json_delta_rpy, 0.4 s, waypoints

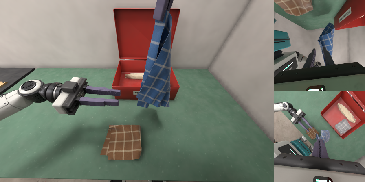R 422 -53 1248, -5 18 -98, 61 -77 -17, 2. L 367 73 1025, -1 -99 -11, 100 -1 0, 33. Base. Head 0 46. Camera 151 0 1280, 70 0 -72, 0 -100 0

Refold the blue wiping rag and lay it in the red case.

{"right": {"position": {"x": 0.1, "y": 0.0, "z": 0.0}, "rotation": {"roll": 0.0, "pitch": 0.0, "yaw": 0.1}, "grip": 0.00}, "left": {"position": {"x": 7.6, "y": -21.9, "z": -3.7}, "rotation": {"roll": -0.5, "pitch": 0.5, "yaw": -3.2}, "grip": 0.23}, "base": {"forward": -0.2, "left": 0.0, "turn_left": 0.0}, "head": {"pan": 0.1, "tilt": 0.1}}
